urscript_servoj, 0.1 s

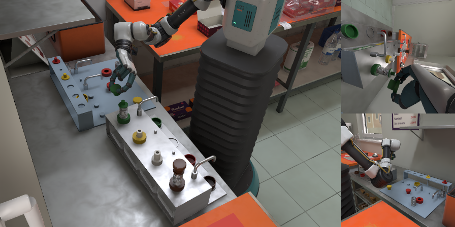R joints 11 37 121 60 -65 -78, 530 -273 1039, 78 -10 -62, 12 99 0, 30, tips 15 25 124, 25 68 125, 5 72 125, -10 42 56, -22 42 51. Torso joints 395. Base. Camera 1298 416 1834, -65 -37 -67, -55 83 7
servoj([0.2000, 0.6435, 2.1082, 1.0408, -1.1410, -1.3687])
rq_move(176)
set_thumb([0.015, 0.025, 0.124])
set_index([0.025, 0.068, 0.125])
set_middle([0.005, 0.072, 0.125])
set_ring([-0.010, 0.042, 0.056])
set_little([-0.022, 0.042, 0.051])
set_torso([0.395])
set_base([0.000, 0.000, 0.0000])

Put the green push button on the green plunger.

servoj([0.2981, 0.4498, 2.1135, 0.9240, -1.3132, -1.3912])
rq_move(215)
set_thumb([0.018, 0.054, 0.113])
set_index([0.022, 0.055, 0.121])
set_middle([0.006, 0.054, 0.119])
set_ring([-0.011, 0.042, 0.056])
